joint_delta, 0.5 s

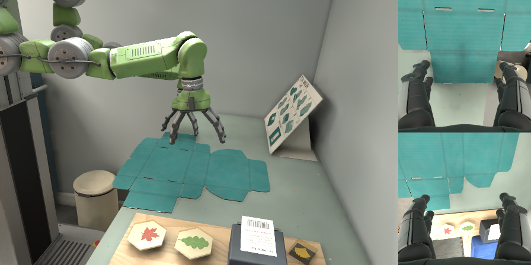R joints -9 13 65 26 38 -117 47, 631 -113 1016, 16 0 -99, 99 2 16, 126, tips 18 -74 147, 18 74 147, -18 74 146, -18 -74 147. L joints 17 -7 65 27 45 -109 18, 501 281 855, -2 -19 -98, -100 -1 2, 126, tips 18 74 147, 18 -74 147, -18 -74 147, -18 74 147. Torso joints 803. Base. Camera 727 -888 1381, -11 91 -41, 99 15 7

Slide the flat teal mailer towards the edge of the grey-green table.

R572372529504508509421500t500500500i500500500m500500500r500500500 L445526467513405523553500t500500500i500500500m500500500r500500500 T498 B500500500
